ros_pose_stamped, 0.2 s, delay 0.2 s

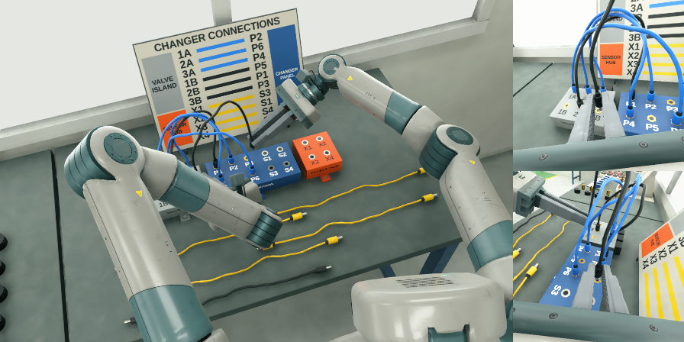R 736 46 104, -21 84 -50, 97 24 0, 13. L 641 201 107, 84 37 -39, 40 -91 0, 13. Base. Camera -70 203 1053, 59 -11 -80, -24 -97 -4
right_pose: {position: {x: 0.7360, y: 0.0457, z: 0.1043}, orientation: {x: -0.532, y: -0.683, z: -0.309, w: 0.394}}
right_gripper: {position: 0.0133}
left_pose: {position: {x: 0.6414, y: 0.2014, z: 0.1072}, orientation: {x: -0.815, y: -0.173, z: -0.541, w: 0.113}}
left_gripper: {position: 0.0133}
base: {forward: 0.0000, left: 0.0000, turn_left: 0.000}

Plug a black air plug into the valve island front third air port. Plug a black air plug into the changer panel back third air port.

right_pose: {position: {x: 0.7309, y: 0.0622, z: 0.0973}, orientation: {x: -0.533, y: -0.678, z: -0.311, w: 0.400}}
right_gripper: {position: 0.0003}
left_pose: {position: {x: 0.6639, y: 0.2148, z: 0.0982}, orientation: {x: -0.811, y: -0.171, z: -0.548, w: 0.115}}
left_gripper: {position: 0.0003}
